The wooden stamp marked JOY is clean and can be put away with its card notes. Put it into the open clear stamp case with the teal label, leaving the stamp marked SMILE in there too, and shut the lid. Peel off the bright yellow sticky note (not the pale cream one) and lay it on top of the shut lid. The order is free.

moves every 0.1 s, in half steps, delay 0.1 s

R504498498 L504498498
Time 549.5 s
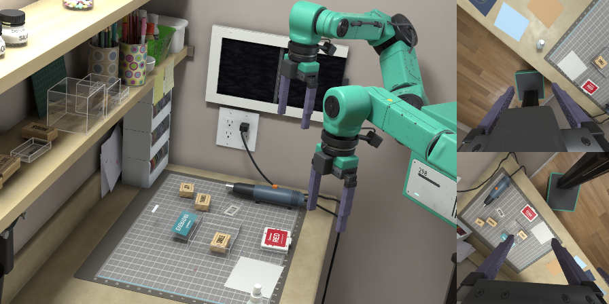C524 R557659654500600500553500415080e616615696 L570677573500600500447500585080e624624523

R500504504500502502500
R490514513500504502500
R479528528500508504500 L502498500
R467544545499512508500
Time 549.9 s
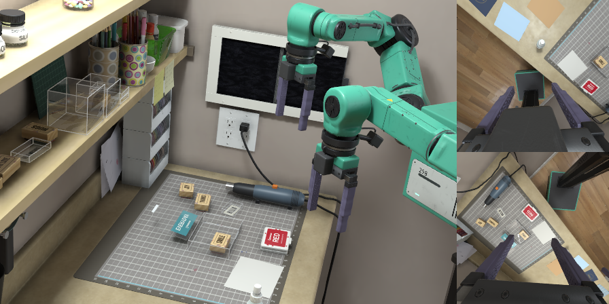C524 R555662656499600500551500414080e617616696 L570677573500600500447500585080e624624523

R458554554497514510500
R455558557497514510497
R453560559499516512500
R453560559501516512496
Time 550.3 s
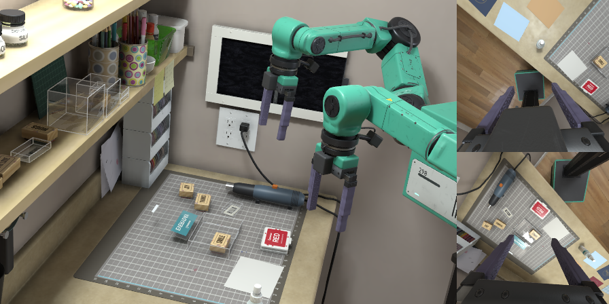C524 R546674668494600497542500409080e619618698 L569677574500600500447500585080e624624523

R453560559499516512500
R451562561499516512500
R451562561499516512497
R451560561499516512500
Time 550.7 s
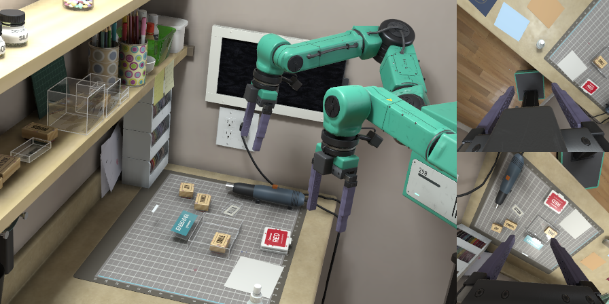C524 R533690683485599497529501404075e615620699 L570677573500600500447500585080e624624523

R453560561501516512500
R453560561501516512500
R451560559499516512500
R453560561499518512500
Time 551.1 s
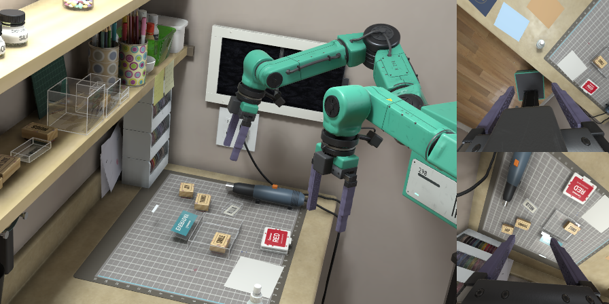C524 R524702694479598497519502402075e610623699 L570677573500600500447500585080e624624523

R453560561499518512497
R451560561499516512500
R453558559499516512500
R455556557501516512500
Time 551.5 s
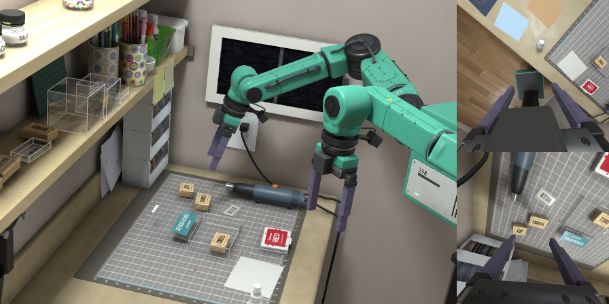C524 R513716708472596498506500400072e601630700 L569677574500600500447500585080e624624523

R465544546501512510500
R476530532499510508500
R486514519
hold
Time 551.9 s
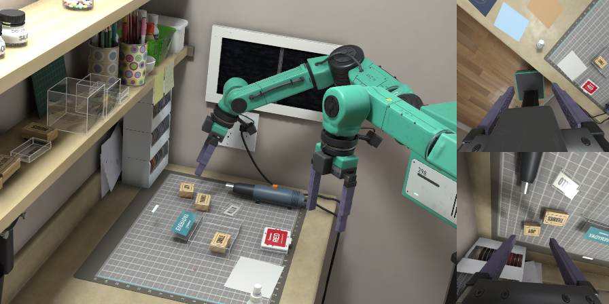C524 R506725717466594500498499400072e593638698 L569677574500600500447500585080e625624523

hold
hold
hold
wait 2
R504496498
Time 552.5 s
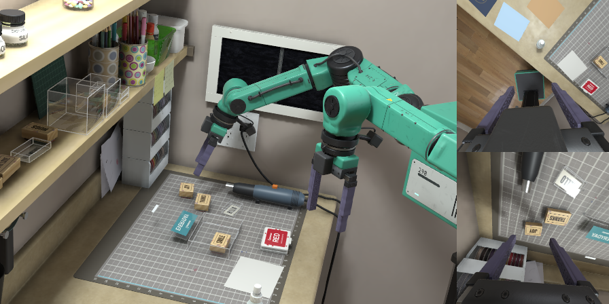C524 R506725717466594500498500400072e593639698 L569677573500600500447500585080e624624523

hold
hold
hold
R498506498
R492516499
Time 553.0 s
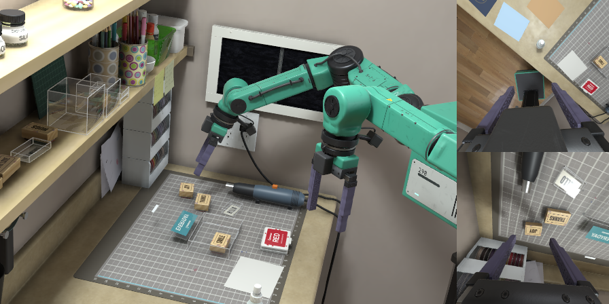C524 R506725717466594500498500400072e592639698 L570677573500600500447500585080e624624523

R486530500
R482542500
R482546500
R486546498
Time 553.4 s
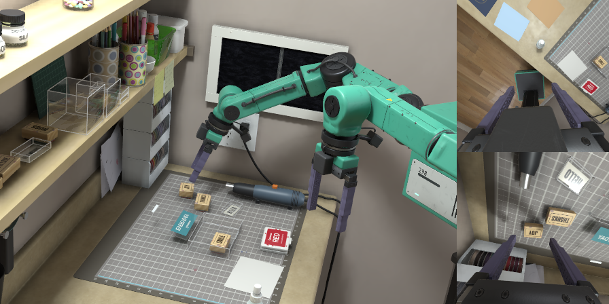C524 R502732717466594500498499400072e588644696 L570677573500600500447500585080e624624523

R492540499
R496534500
R500524500
R500516500
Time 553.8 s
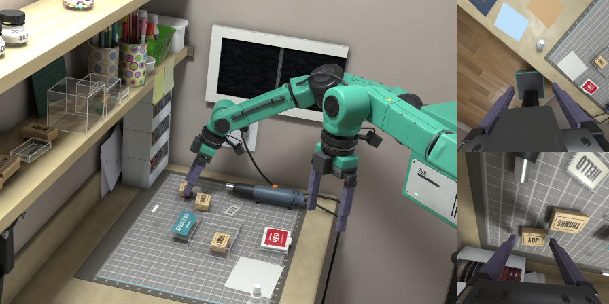C524 R500742717466594500498499400072e582651692 L569677573500600500447500585080e625624523

hold
hold
hold
R504498498502500500466
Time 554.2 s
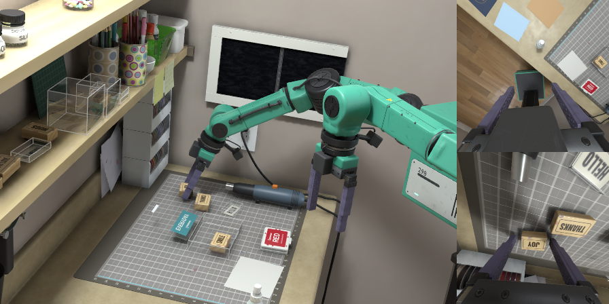C524 R499744717466594500498500400072e581652691 L569677573500600500447500585080e625624523

hold
R502496498500500500500
R502496500
hold
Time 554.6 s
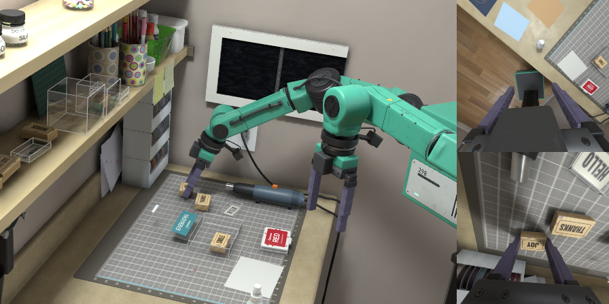C524 R499744717466594501498500400049e581652691 L569677573500600500447500585080e625624523

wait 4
R504496498
hold
hold
hold
R502482500
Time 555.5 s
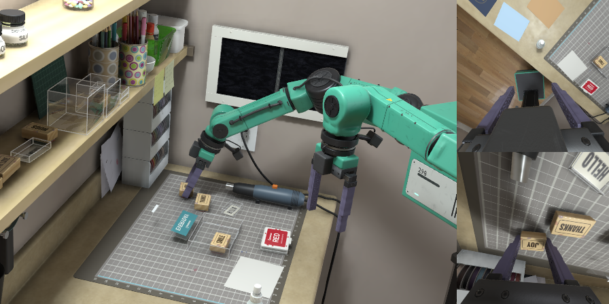C524 R499744717466594501498500400049e581652691 L569677573500600500447500585080e625624523

R502464498
R505444489
R510434479500498500500
R520446466500492500500
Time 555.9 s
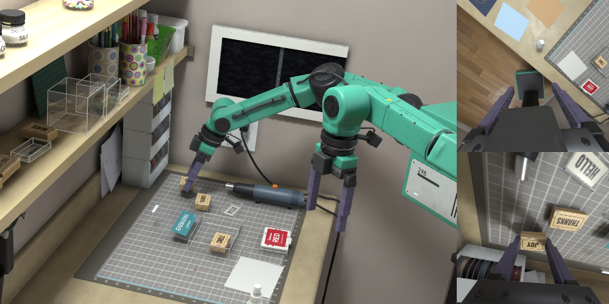C524 R500735716466594501498500400049e586645695 L569677574500600500447500585080e625624523

R525466455498486500500
R525484453498476500500
R521496458498470500500 L502500500
R518500462500466500500
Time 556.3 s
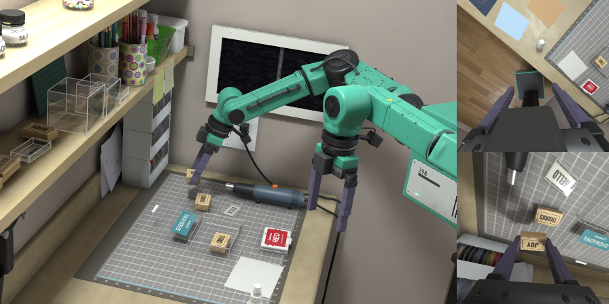C524 R504729708466594497509500400049e591640697 L570677573500600500447500585080e624624523

R518500464500464500500
R518498466500464500500
R518498466498464500500 L504498498
R518498464498466500500
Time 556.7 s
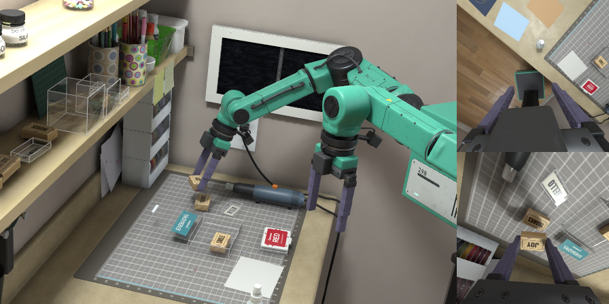C524 R507729699468594488538500407049e593639698 L569677574500600500447500585080e624624523

R520500464500466500500
R520500466500464500500
R518498466500464500500
R518498466500466500500
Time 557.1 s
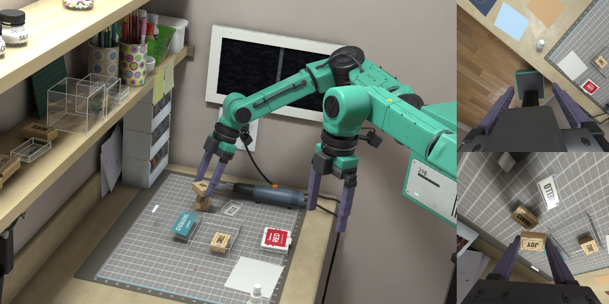C524 R510730693472594480558500419049e594639698 L570677573500600500447500585080e624624523

R520498466500466500500
R520498466500464500500
R520498466500464500500
R520500466500466500500
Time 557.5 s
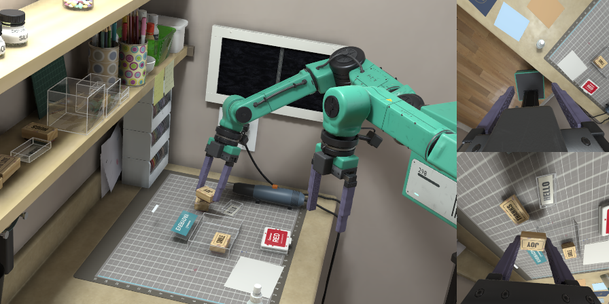C524 R514730684479594473580500440049e594639699 L570677573500600500447500585080e624624523

R520500466500466500500
R520498466500464500500
R520498466498466500500
R522502462498472500500
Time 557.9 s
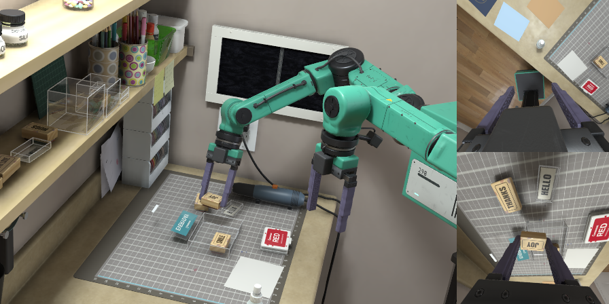C524 R518730678486594469592500460049e593640698 L569677573500600500447500585080e624624523

R525506458500478500500
R522508462500486500500
R515506470500494500500
R510502483
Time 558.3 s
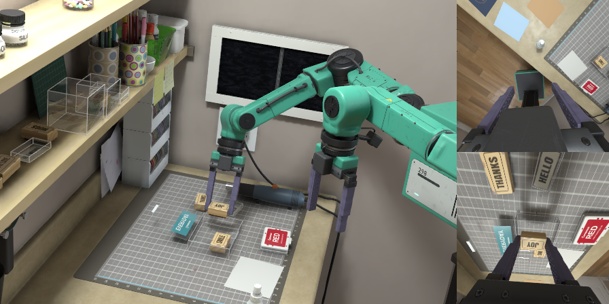C524 R522732670492594467597500476049e593640698 L569677573500600500447500585080e624624523

hold
hold
hold
hold
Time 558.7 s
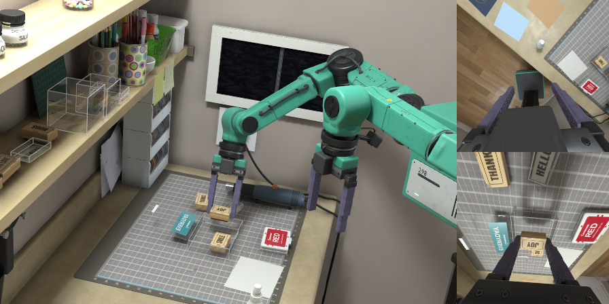C524 R523732667492594466597500477049e593640698 L569677574500600500447500585080e624624523

R502504498
R502514498
R502526500
R502532500
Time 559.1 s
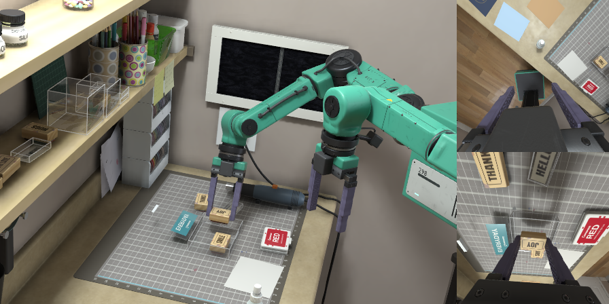C524 R523735667492594466597500477049e592641698 L570677573500600500447500585080e624624523

R502530498
R502524498
R504516500
R504508498
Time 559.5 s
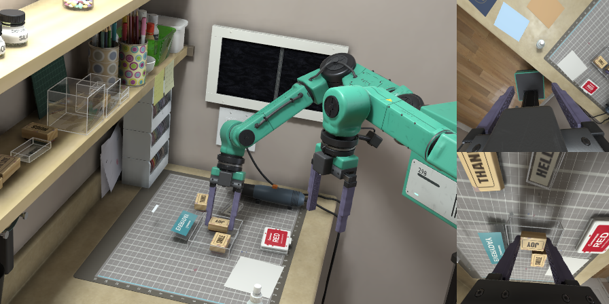C524 R523742667492594466597500477049e589643697 L569677573500600500447500585080e624624523

hold
R502498500
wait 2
R502498498500500500510
R502498498500500500508
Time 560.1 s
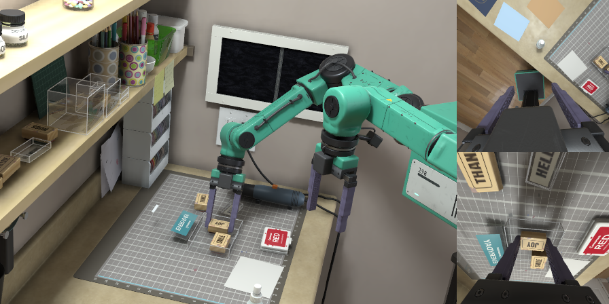C524 R523743667492594466597500477049e589644696 L569677573500600500447500585080e624624523

R502496500
hold
hold
hold
R504486498
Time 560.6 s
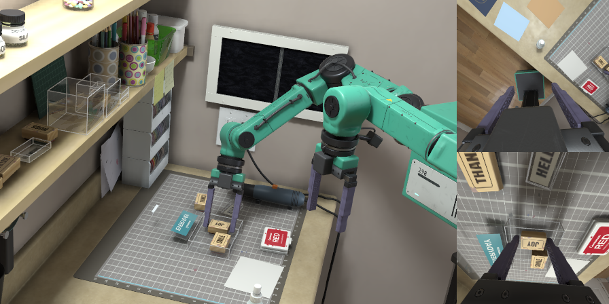C524 R523742667492594466597500477057e589644696 L570677573500600500447500585080e624624523

R504470498
R502456498502496500500
R498448498506492501500
R495458493510486497500
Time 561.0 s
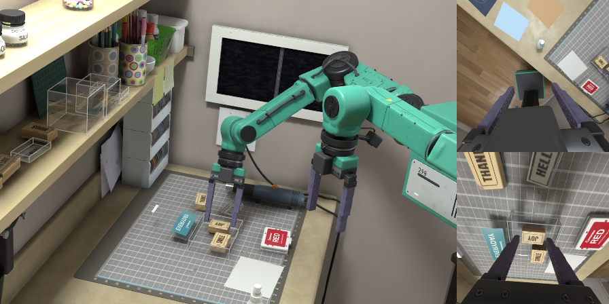C524 R523737667493594467598500478057e591641697 L569677574500600500447500585080e624624523

R491476491515480496500
R487488489519474496500
R487494489521472496497
R489496487521472494500
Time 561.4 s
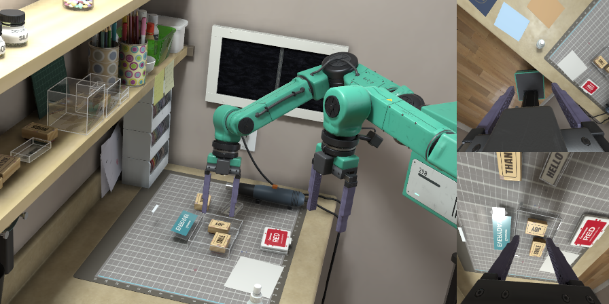C524 R520731666499597477600499492057e588643696 L570677573500600500447500585080e624624523

R487496489521472496500
R487494489521472496500
R487494489521472496500
R487494489521470496500
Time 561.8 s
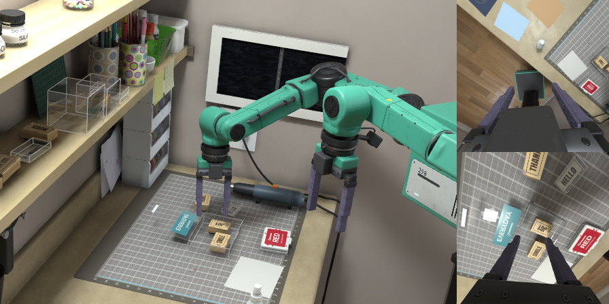C524 R517730663506600492599495514054e581648692 L570677573500600500447500585080e624624523

R485496490523470496500
R485494490521472496500
R485494488521472496497
R485494488521472496500
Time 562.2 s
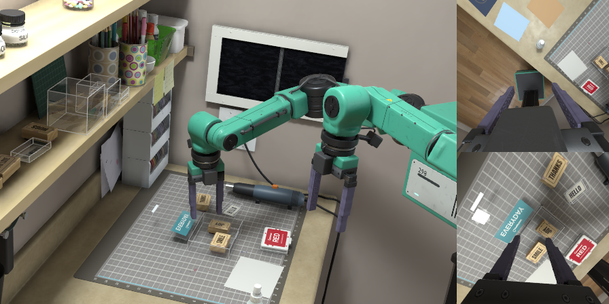C524 R513729661510599510593487534054e575654685 L569677573500600500447500585080e624624523

R485494490523472496500e470514460
R485492490523470496500
R483492490521470496500
R483494490521472496500
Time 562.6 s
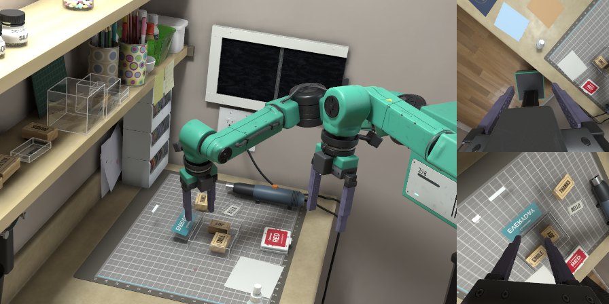C524 R509728659509596528583477551051e569657678 L569677573500600500447500585080e624624523

R483492488521472496500
R485492488521472496500
R485492488521470496497
R481492488521470496500
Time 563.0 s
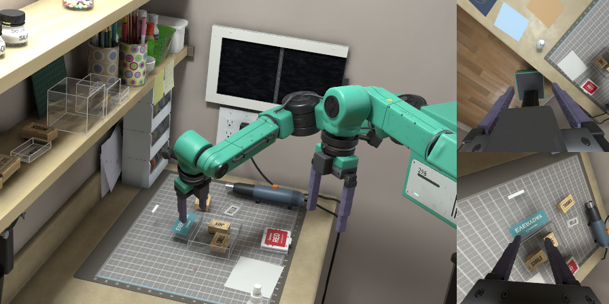C524 R505727657505590543570466563051e565660670 L569677573500600500447500585080e624624523

R481492490523472496500
R481492490523472496500
R483492488521470496500
R483490486521470496500
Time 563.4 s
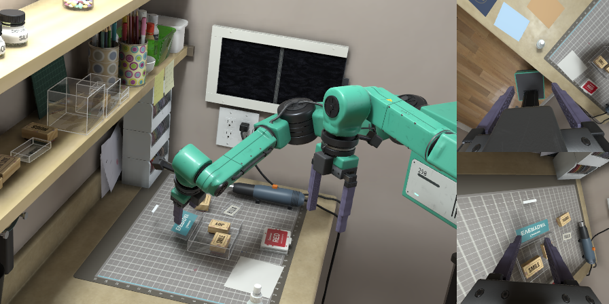C524 R500726654496581559551451571048e562663661 L569677573500600500447500585080e624624523

R481490488521472496500
R481492488521472496500
R481492486521470496497
R481490486521470496500
